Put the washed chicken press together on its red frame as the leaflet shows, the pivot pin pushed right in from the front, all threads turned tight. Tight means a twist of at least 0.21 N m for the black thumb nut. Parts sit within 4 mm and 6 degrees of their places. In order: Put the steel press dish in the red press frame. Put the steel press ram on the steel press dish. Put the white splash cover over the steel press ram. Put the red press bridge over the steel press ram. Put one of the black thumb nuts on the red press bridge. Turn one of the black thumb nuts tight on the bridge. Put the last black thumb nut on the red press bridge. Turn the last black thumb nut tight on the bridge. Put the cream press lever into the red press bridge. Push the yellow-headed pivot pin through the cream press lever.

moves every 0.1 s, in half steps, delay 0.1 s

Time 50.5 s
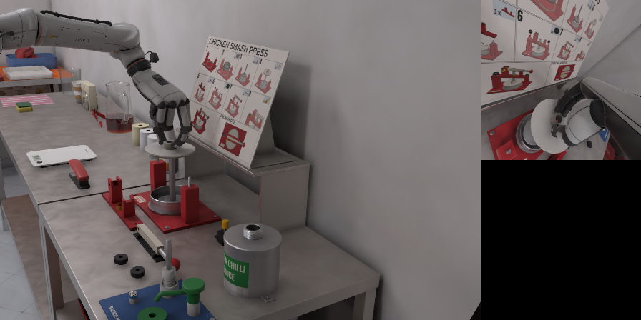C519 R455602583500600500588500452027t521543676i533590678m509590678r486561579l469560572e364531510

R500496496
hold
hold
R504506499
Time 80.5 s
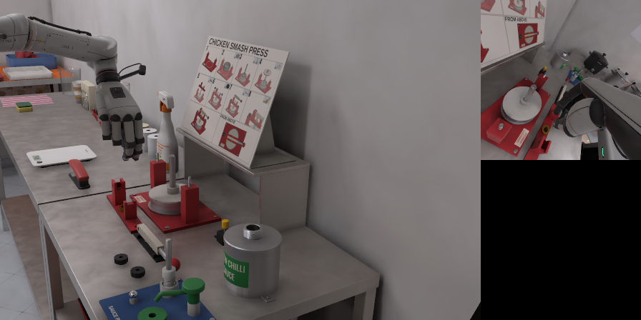C519 R427611579501600500551500414006t521554677i533584678m509580678r486557594l470555584e359531514

R496508495500502500500t500481500i500516500m500518500
R497510493t500480500i500517500m500517500
R497510493t500482500i500517500m500518500
R496508495t500482500i500516500m500517500
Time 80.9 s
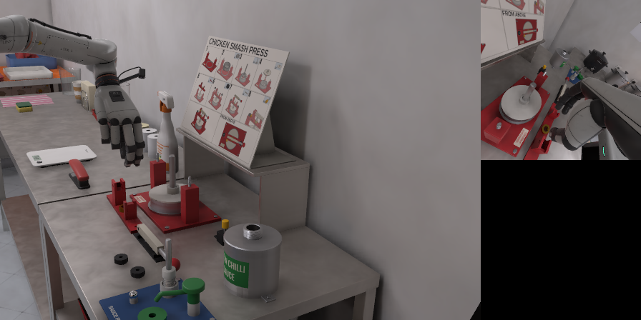C519 R427614579501600500550500413052t521530677i533604678m509603678r486557594l470555584e358531514

R496508495t500483500i500516500m500517500
R497510493500502500500t500483500i500517500m500516500
R497510493t500483500i500517500m500516500
R496508495t500483500i500517500m500517500
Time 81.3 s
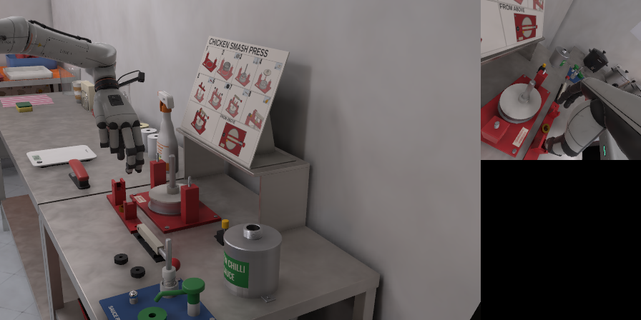C519 R426616578501600500549500413097t521508677i534626678m509626678r486557594l470555584e358531514

R496508495t501487501i500516500m500517500
R495508493t500485498m500515500
R497510493500502500500i500506499
R497510493i500504499
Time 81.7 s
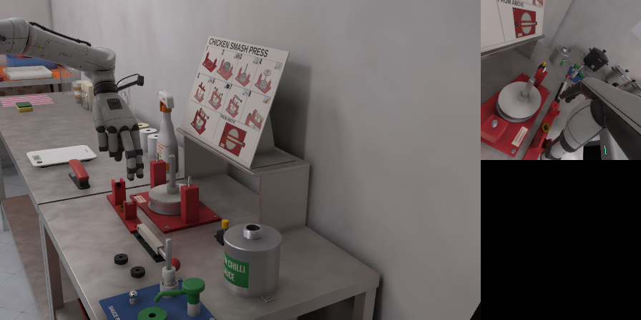C519 R425619577501600500549500413136t522488676i534645678m509647678r486557594l470555584e358531514

R498510494i500503499
R496508495
R495508493502502499500
R495510493
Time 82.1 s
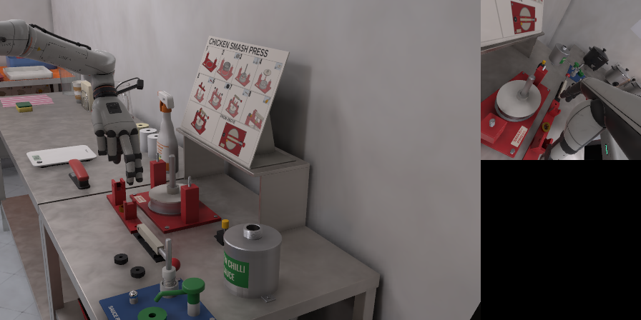C519 R425621577501600500548500412136t521484675i534648677m509649678r486557594l470555584e358531514

R495510493
R496508495
R498508494500502500500
R497508493
